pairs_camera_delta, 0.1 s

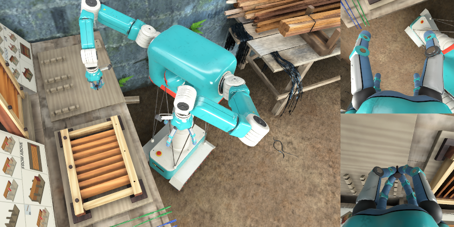R -397 -149 1446, -6 58 81, -29 77 -57, 10, tips 0 -12 123, 12 0 123, 0 12 123, -12 0 123. L 39 74 1073, -6 58 81, -77 -54 34, 126, tips 0 73 123, 73 0 123, 0 -73 123, -73 0 123. Base. Camera 1253, 6 -58 -81

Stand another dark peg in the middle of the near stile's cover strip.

R: position x=+16 y=+25 z=-17 rotation rx=-0.1 ry=+0.4 rz=+0.6 grip=-10 thumb thumb_x=+0 thumb_y=+10 thumb_z=-5 index index_x=-13 index_y=-2 index_z=-7 middle middle_x=+0 middle_y=-13 middle_z=-7 ring ring_x=+13 ring_y=-2 ring_z=-7 | L: position x=+1 y=-1 z=+0 rotation rx=+0.0 ry=+0.0 rz=+0.0 | base forward=+1 left=+0 turn_left=+0.0
